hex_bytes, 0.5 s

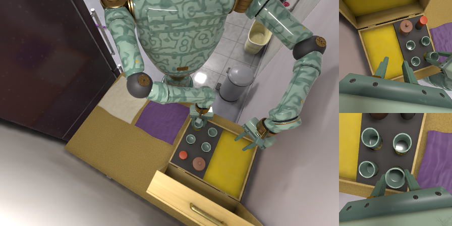R 135 809 267, -3 95 -30, -100 0 9, 48. L 290 681 136, -34 91 -22, -54 1 84, 38. Base. Camera 880, -2 93 38, 100 2 0

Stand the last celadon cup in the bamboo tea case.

7B180588D800800800A3E800800800800800800A75800800800
